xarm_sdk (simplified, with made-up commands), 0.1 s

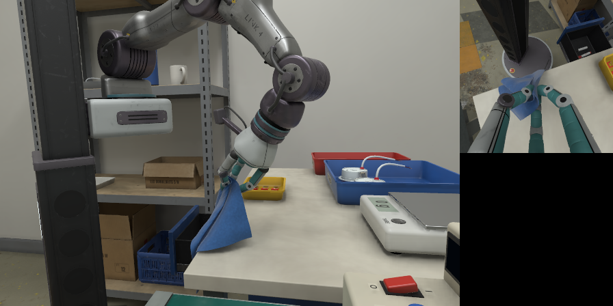R 145 -301 847, -17 60 -78, 98 1 -21, 0, tips 0 -8 124, 6 4 124, -4 3 124. Camera -153 -757 987, 54 83 -14, 83 -55 -3
arm.set_servo_cartesian([145.2, -301.1, 847.2, -165.2, -35.9, 81.6])
arm.set_gripper_position(3)
arm.move_thumb(0.0, -8.4, 124.3)
arm.move_index(6.3, 3.6, 124.1)
arm.move_middle(-4.4, 2.6, 124.2)

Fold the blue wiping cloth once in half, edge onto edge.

arm.set_servo_cartesian([144.1, -303.2, 837.3, -159.0, -32.9, 70.2])
arm.set_gripper_position(356)
arm.move_thumb(0.0, 24.1, 97.8)
arm.move_index(-28.9, -16.9, 83.0)
arm.move_middle(32.5, -18.8, 80.7)
